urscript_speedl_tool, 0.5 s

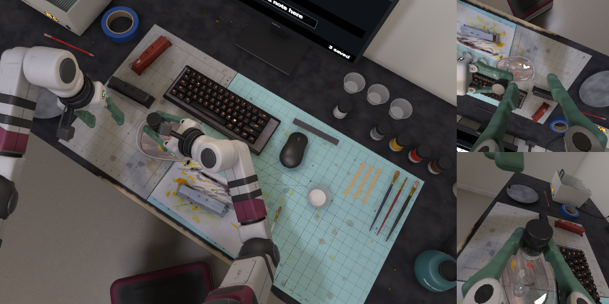R -159 877 337, -73 44 52, 57 -3 82, 30. L -259 794 317, 14 99 -4, -99 14 -5, 52. Camera 1015, 2 96 29, 100 -2 0

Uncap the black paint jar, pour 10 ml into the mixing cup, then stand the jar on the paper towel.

speedl(in_tool([0.051, -0.124, 0.109, 0.42, -0.06, -0.18]), a=5) # right
rq_move(255) # right
speedl(in_tool([0.000, 0.000, 0.000, 0.00, 0.00, 0.00]), a=5) # left
rq_move(124) # left
